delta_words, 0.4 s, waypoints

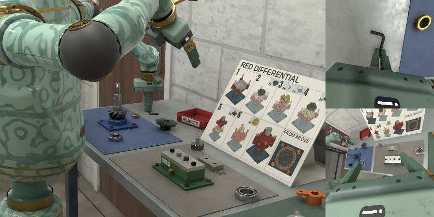R 41 182 1148, 31 68 67, 69 32 -64, 110. L -42 531 1856, 1 100 -1, -97 0 -24, 6. Base. Camera 540, 1 27 96, 100 -3 0

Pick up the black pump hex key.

R left 30 down 13 near 13 tipnear 3 cw 3 tipleft 13 L right 0 close 6 B500500500
